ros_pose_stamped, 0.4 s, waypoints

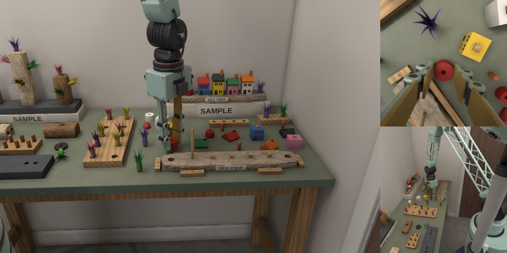R 671 52 43, 0 0 -100, 100 5 0, 42. Base. Camera 55 -567 544, 67 58 -46, 66 -76 -1
pose: {position: {x: 0.6713, y: 0.0519, z: 0.0429}, orientation: {x: 0.690, y: 0.724, z: 0.000, w: 0.002}}
gripper: {position: 0.0415}
base: {forward: 0.0000, left: 0.0000, turn_left: 0.000}

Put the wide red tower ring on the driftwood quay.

pose: {position: {x: 0.6644, y: 0.0212, z: 0.1288}, orientation: {x: 0.636, y: 0.772, z: 0.001, w: -0.002}}
gripper: {position: 0.0321}
base: {forward: -0.0001, left: 0.0000, turn_left: 0.000}
